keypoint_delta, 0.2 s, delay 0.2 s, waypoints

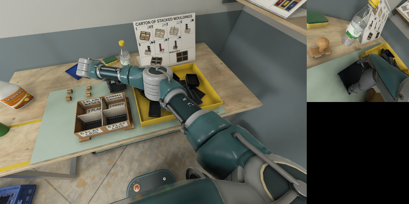R -215 528 483, 1 100 1, 71 -1 71, 54, tips 14 1 126, 22 96 127, 6 44 74, -10 40 66, -21 39 60. Base. Camera 577, 0 83 56, 100 0 0

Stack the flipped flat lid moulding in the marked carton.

R501434499530501472470500531t499492498i501507498m500500501r500500500l500500499 B500500500
